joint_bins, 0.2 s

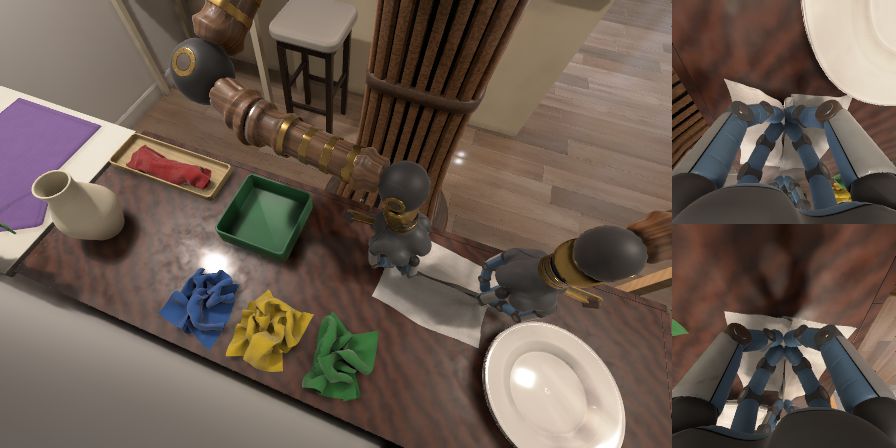R joints 26 55 -102 105 54 -80 -51, 507 91 50, 0 16 -99, -70 71 11, 8, tips 0 -15 177, 13 0 175, 0 13 176, -13 0 175. L joints 67 82 -126 115 70 -54 -81, 511 308 50, 0 -16 -99, 72 69 -11, 9, tips 0 15 177, 13 0 175, 0 -14 176, -13 0 176. Torso joints 453. Base. Camera 818 41 745, -44 -15 -88, -36 93 2

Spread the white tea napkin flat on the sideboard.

128 129 129 129 129 126 129 8 128 128 129 129 128 129 128 129 129 128 127 129 128 129 129 130 129 127 128 10 128 128 128 128 128 128 128 129 128 129 128 128 128 128 128 128
